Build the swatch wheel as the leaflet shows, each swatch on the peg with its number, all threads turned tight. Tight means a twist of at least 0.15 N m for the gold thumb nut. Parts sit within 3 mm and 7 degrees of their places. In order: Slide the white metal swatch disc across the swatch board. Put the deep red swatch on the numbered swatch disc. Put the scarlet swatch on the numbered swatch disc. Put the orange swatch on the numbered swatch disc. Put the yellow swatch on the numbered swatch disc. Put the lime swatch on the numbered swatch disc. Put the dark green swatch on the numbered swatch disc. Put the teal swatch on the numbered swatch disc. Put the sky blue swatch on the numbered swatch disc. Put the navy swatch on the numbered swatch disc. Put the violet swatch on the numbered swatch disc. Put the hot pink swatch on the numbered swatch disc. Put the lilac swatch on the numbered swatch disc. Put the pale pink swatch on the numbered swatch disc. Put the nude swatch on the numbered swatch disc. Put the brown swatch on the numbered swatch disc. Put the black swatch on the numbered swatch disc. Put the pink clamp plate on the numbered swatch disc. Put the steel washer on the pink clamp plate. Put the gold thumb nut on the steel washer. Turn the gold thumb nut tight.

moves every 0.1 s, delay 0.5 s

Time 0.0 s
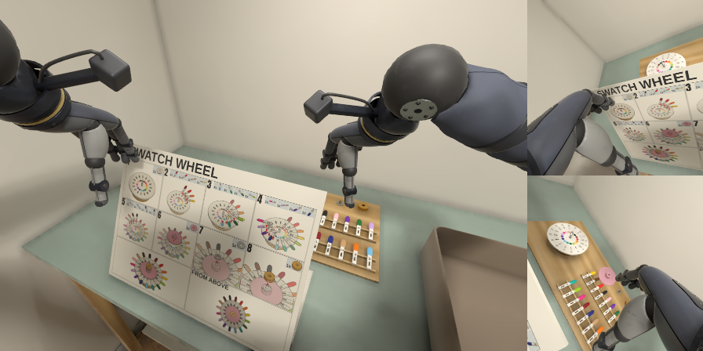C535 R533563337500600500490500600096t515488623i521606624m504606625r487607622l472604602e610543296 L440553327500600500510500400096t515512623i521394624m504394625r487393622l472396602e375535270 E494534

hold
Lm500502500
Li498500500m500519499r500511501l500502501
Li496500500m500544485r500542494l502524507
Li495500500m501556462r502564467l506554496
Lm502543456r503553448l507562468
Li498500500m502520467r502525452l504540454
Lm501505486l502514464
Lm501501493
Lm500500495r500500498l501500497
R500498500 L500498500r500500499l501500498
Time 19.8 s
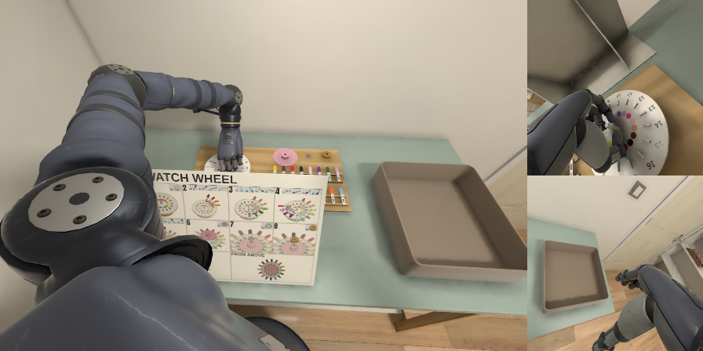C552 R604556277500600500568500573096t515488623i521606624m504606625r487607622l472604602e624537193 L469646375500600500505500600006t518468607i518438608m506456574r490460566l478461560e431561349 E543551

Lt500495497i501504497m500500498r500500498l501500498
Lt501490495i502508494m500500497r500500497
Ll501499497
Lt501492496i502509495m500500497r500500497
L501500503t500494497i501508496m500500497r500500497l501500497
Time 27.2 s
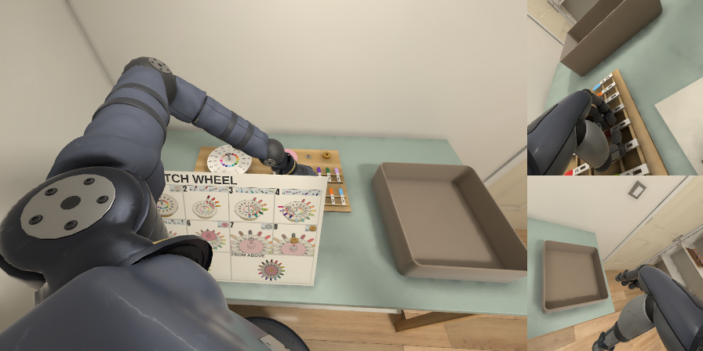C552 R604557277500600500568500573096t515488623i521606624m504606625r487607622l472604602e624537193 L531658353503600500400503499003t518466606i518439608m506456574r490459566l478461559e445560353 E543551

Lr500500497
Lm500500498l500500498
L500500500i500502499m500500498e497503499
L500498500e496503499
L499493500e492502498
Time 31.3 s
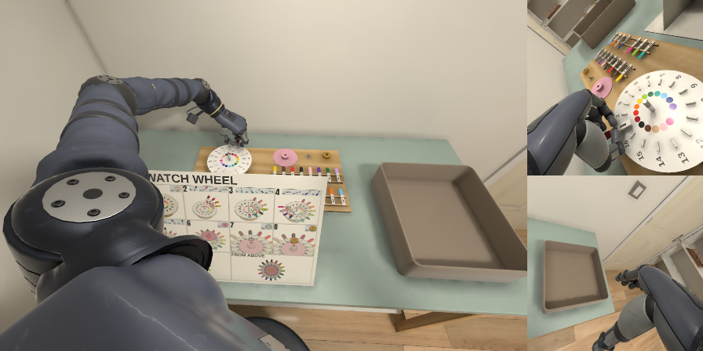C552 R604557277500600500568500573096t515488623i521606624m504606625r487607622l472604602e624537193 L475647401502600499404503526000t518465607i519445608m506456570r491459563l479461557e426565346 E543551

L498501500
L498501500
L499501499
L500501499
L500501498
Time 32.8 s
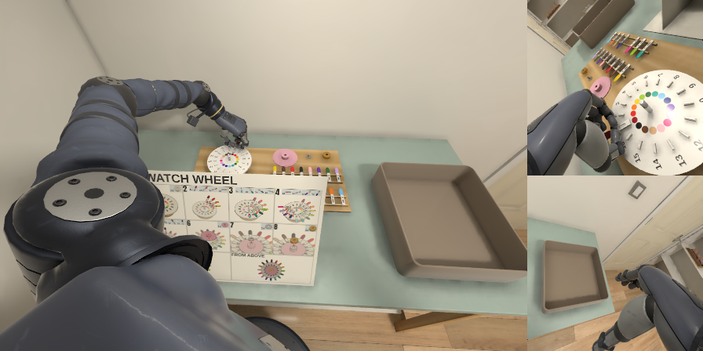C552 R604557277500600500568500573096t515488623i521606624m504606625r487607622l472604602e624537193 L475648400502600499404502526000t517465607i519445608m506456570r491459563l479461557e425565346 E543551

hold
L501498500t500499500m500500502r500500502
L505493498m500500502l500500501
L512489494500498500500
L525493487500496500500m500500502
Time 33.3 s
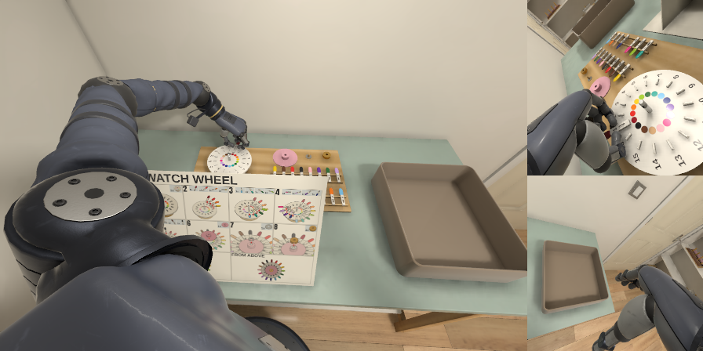C552 R604557277500600500568500573096t515488623i521606624m504606625r487607622l472604602e624537193 L475648400502600499404502526004t517468607i519442608m506456570r491459563l479461557e425565346 E543551

L538499481500494500500e498493500
L549503476500492499500e502495502
L555506473500491499500e507498504
L556508472500491499500e514500507
L555508473500491499500
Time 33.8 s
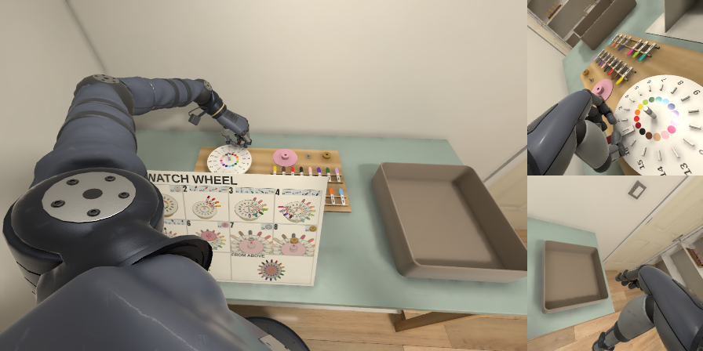C552 R604557277500600500568500573096t515488623i521606624m504606625r487607622l472604602e624537192 L478646399502600499403502525003t517466607i518440608m507456573r491459565l479461559e424564345 E543551

L549509475500492500500
L541509479500494500500
L529510486500495499500
L517509492
L506506496
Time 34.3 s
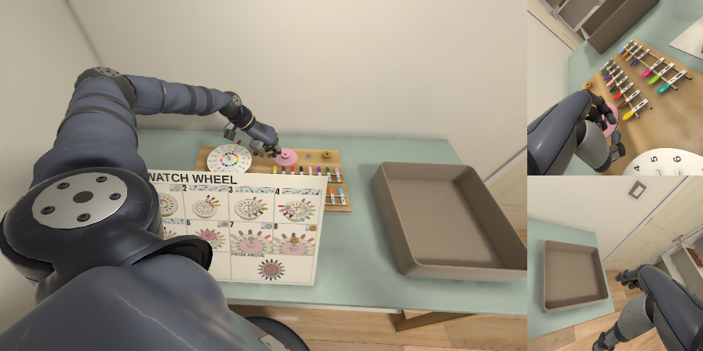C552 R604557277500600500568500573096t515488623i521606624m504606625r487607622l472604602e624537193 L504647386503600500401503510003t517466607i518440608m507457574r491459565l479461559e427561347 E543551

hold
L500500500
L500500500500499500500
hold
L500499500
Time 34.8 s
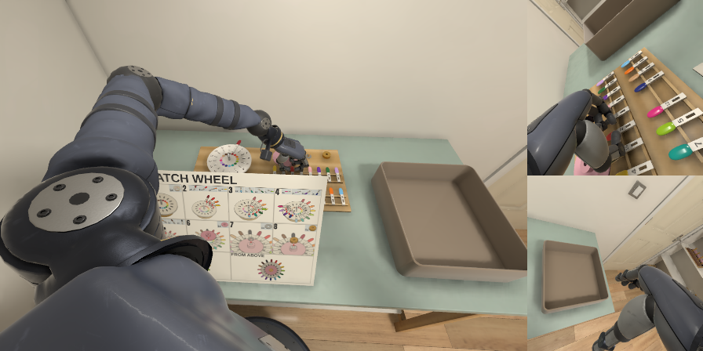C552 R604557277500600500568500573096t515488623i521606624m504606625r487607622l472604602e624537193 L524653376503600500400503500003t517466607i518440608m507457574r491459565l479461559e437563351 E543551

hold
L500501500
L501506501
L501510501501501501500
L500510501
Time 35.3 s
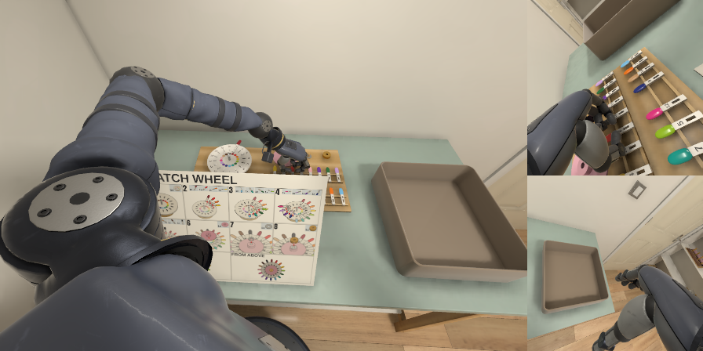C552 R604557277500600500568500573096t515488623i521606624m504606625r487607622l472604602e624537193 L524653375504600500400504499003t517466607i518440608m507457574r491459565l479461559e438563351 E543551

L500507500
L500504500
hold
hold
hold
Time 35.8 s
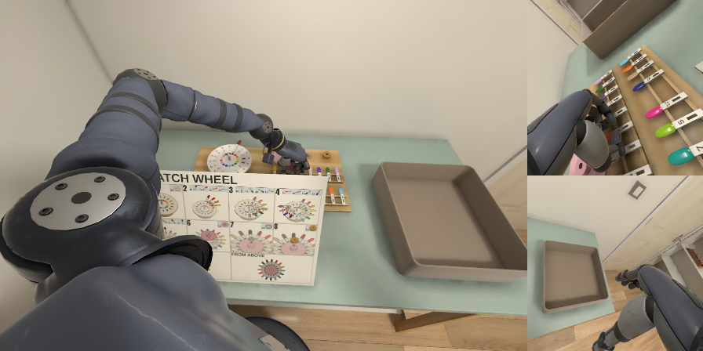C552 R604557277500600500568500573096t515488623i521606624m504606625r487607622l472604602e624537193 L524656376503600500400503500003t517466607i518440608m507457574r491459565l479461559e439564351 E543551

Lt501495500i501505500
hold
Lt500496500i501505500
L500500500t500503500
Lt500501498i500502498m500500499
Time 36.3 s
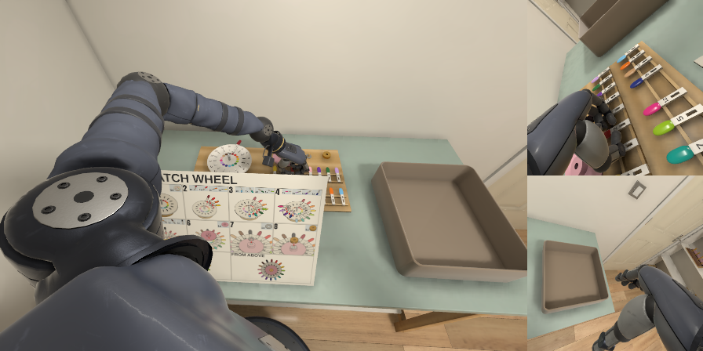C552 R604557277500600500568500573096t515488623i521606624m504606625r487607622l472604602e624537193 L524658376503600501400503500003t517466607i518440608m507457574r491459565l479461559e440566351 E543551

Lm500500497r499500498l500500499
Lt500498499i500502499l500500498
Lm500500497r500500498
Lr500500498l501500498
hold
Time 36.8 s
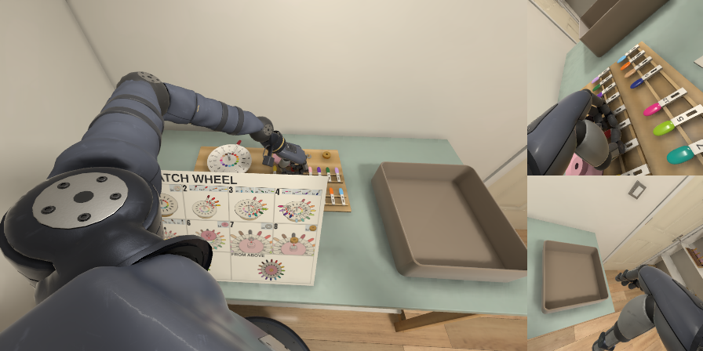C552 R604557277500600500568500573096t515488623i521606624m504606625r487607622l472604602e624537193 L525658376503600501400503500000t518464607i519444609m507456574r491459565l479461559e440566351 E543551

L500498500
L500493500e500492501
L499488500
L496486502500501500500
L493489503500503500500
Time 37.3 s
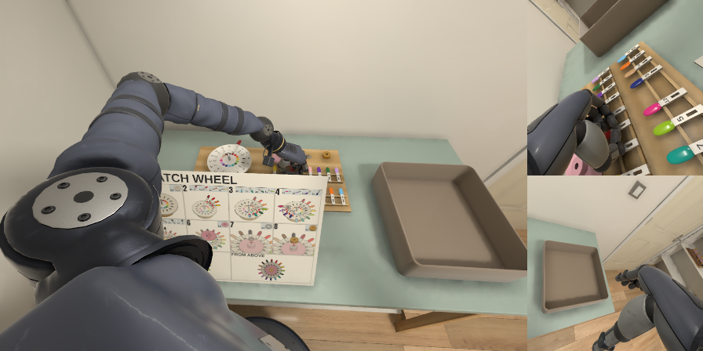C552 R604557277500600500568500573096t515488623i521606624m504606625r487607622l472604602e624537193 L525658376503600501400503500000t518465606i519445608m507456571r490460563l479461557e440566351 E543551

L490490505500504500500
L487492506499506500500
L484492508499507500500
L481492509500508500500
L477492511500510501500
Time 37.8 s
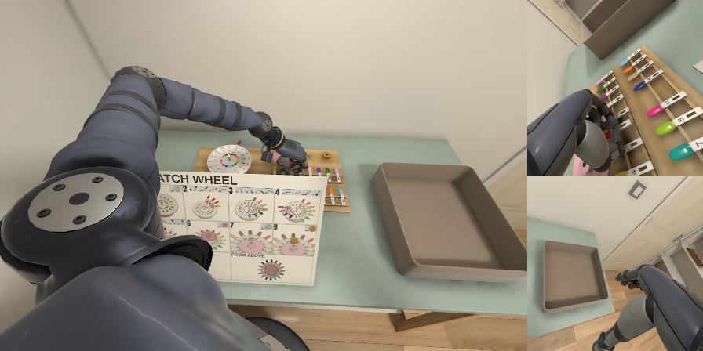C552 R604557277500600500568500573096t515488623i521606624m504606625r487607622l472604602e624537193 L523653377503600501400503501000t518465606i519445608m507456571r490460562l479461556e438563351 E543551

L473492513500511501500
L468493515500513500500
L463493518500516500500e497499499
L458493520500518501500e501499501
L457494521500518501500e505501502
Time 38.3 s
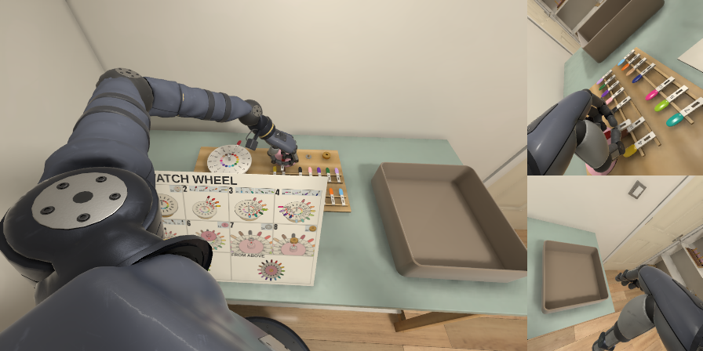C552 R604557277500600500568500573096t515488623i521606624m504606625r487607622l472604602e624537193 L516649380503600500401503512000t518465606i519445608m507456571r490460562l479461556e433563349 E543551

L461497519500517501500
L468499516500514501500
L477504511500510501500
L486506506500506501500
L494504502500503501500
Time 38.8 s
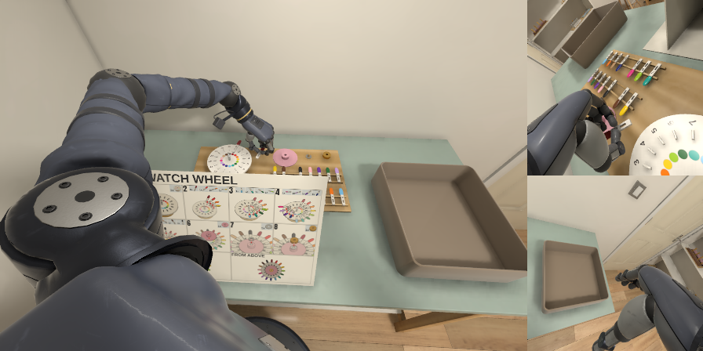C552 R604557277500600500568500573096t515488623i521606624m504606625r487607622l472604602e624537193 L497645389502600500408502539000t518465606i519445608m507456571r490460562l479461556e430563348 E543551

hold
L500500500
hold
L500501500
L500502501500502500500
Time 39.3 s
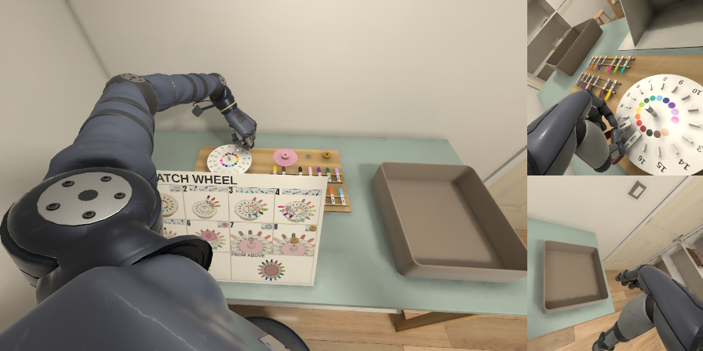C552 R604557277500600500568500573096t515488623i521606624m504606625r487607622l472604602e624537193 L481645397501600499419501559000t518465606i519445608m507456571r490460562l479461556e435566349 E543551

L500503502500503501500
L500503502500502501500
hold
L500501500
L501501499
L502501499
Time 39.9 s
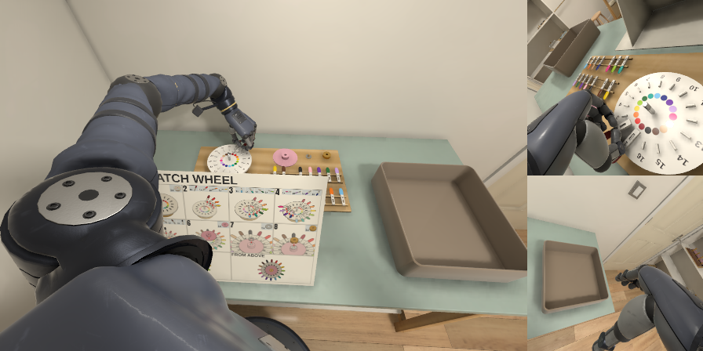C552 R604557277500600500568500573096t515488623i521606624m504606625r487607622l472604602e624537193 L481646397501600500421501561000t518465606i519445608m507456571r490460562l479461556e436566350 E543551

L501501499
L500501500
L499501500
L498501500
hold
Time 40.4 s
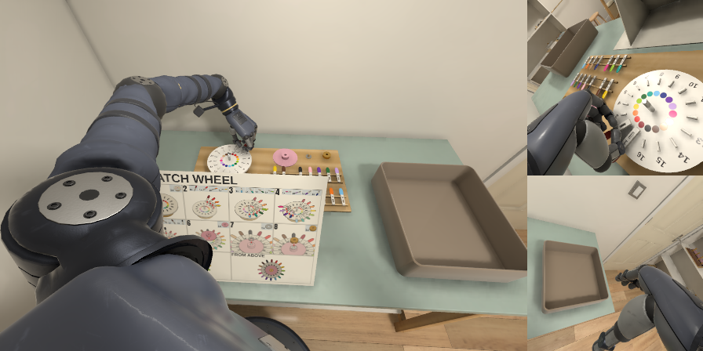C552 R604557277500600500568500573096t515488623i521606624m504606625r487607622l472604602e624537193 L481647398500600499422500562000t518465606i519445608m507456571r490460562l479461556e438567350 E543551

L499501500
L500501499
L500501498
L499501498
hold
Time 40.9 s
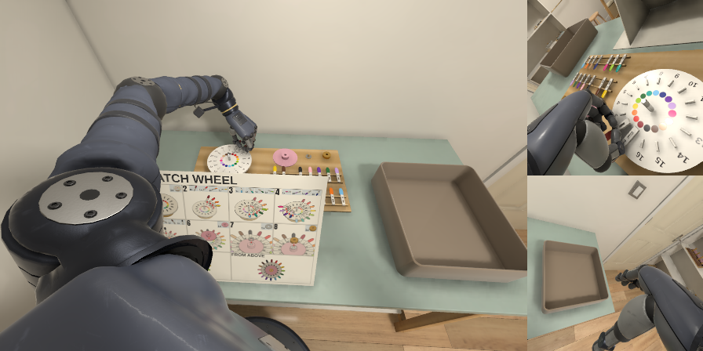C552 R604557277500600500568500573096t515488623i521606624m504606625r487607622l472604602e624537193 L481648397500600499422500562000t518465606i519445608m507456571r490460562l479461556e438568350 E543551

hold
hold
Lt500499500i500501500
Lt500501500i500499500
Lt500502500i500498500
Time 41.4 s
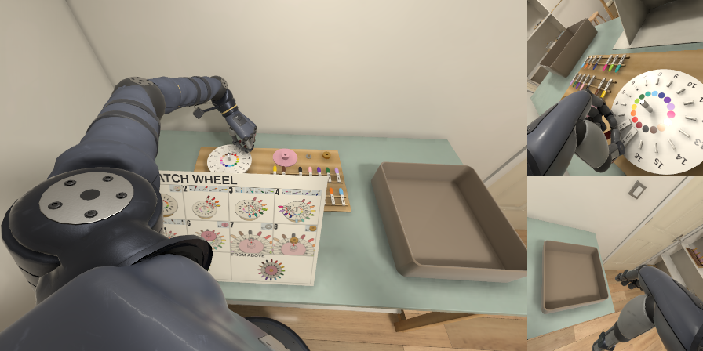C552 R604557277500600500568500573096t515488623i521606624m504606625r487607622l472604602e624537193 L481648397500600500422500562000t517465606i519445608m507456571r490460562l479461556e437568350 E543551

Lt500503500i500497500
Lt500501500i499495500m500500501r500500501l500500501
Lm500500502r500500502
hold
Ll500500501
L502496499m500500501r500500501l500500501
L505491497500499500500m500500501r500500502l500500502
L514490491500496499500m500500501
L526494485500493499500
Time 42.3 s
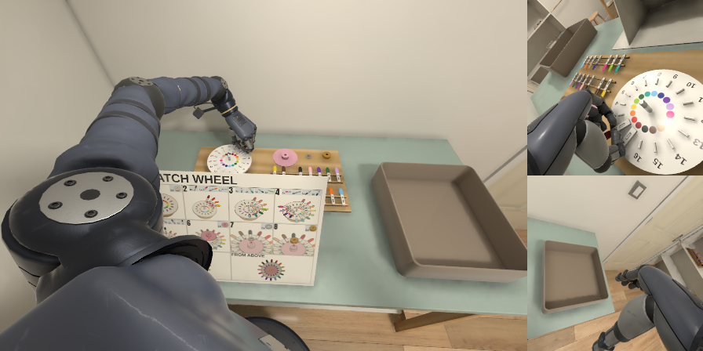C552 R604557277500600500568500573096t515488623i521606624m504606625r487607622l472604602e624537193 L480648397500600499422500562003t517466606i518440608m507456571r490460563l479461557e437568350 E543551

L536499478500491500500m499500501e492492499
L544501474500489500500e495492499
L548502471500487499500e499496501
L550503470500487499500
L550503470500487499500
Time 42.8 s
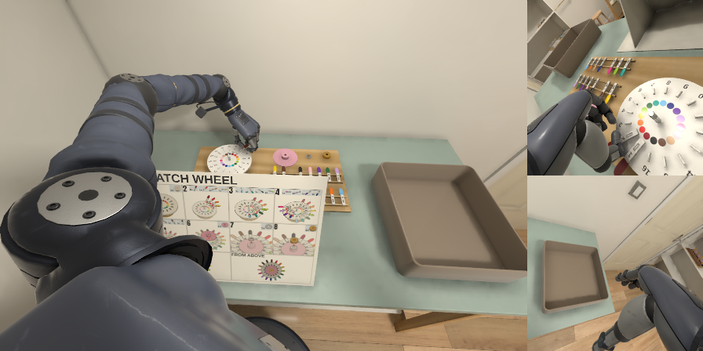C552 R604557277500600500568500573096t515488623i521606624m504606625r487607622l472604602e624537193 L485645394501600499419501559003t517466606i518439608m507456573r490460566l478461559e434566349 E543551

L550504470500487499500
L549505470500487499500e520497507
L550505470500487499500e528494509
L549505470500487500500
L548505470500487500500
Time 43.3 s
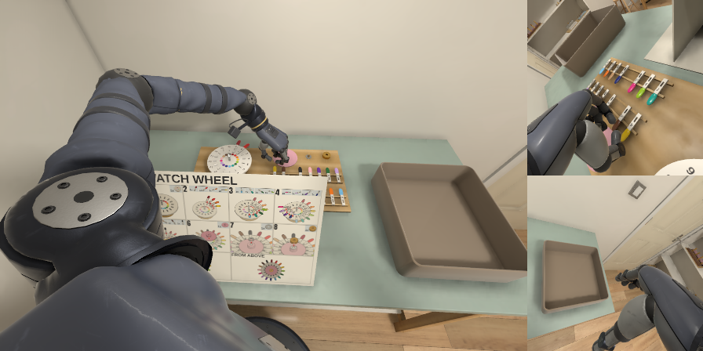C552 R604557277500600500568500573096t515488623i521606624m504606625r487607622l472604602e624537193 L508646381500600499409501541003t517466606i518439608m506457574r490460566l478461559e433563349 E543551

L544505474500488499500
L538506477500490499500e540491503
L528507482500493500500e530499501
L518509488500495500500e517508499
L509506495e508507499
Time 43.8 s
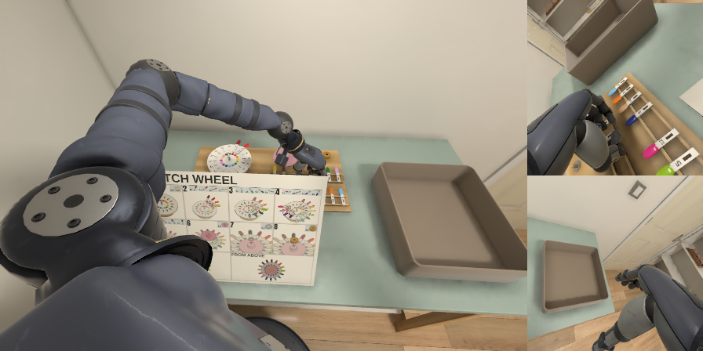C552 R604557277500600500568500573096t515488623i521606624m504606625r487607622l472604602e624537193 L538649362501600500401501515003t517466606i518439608m506457574r490460566l478461559e446561353 E543551

L503502499500498499500
hold
hold
L500501500
L500506501
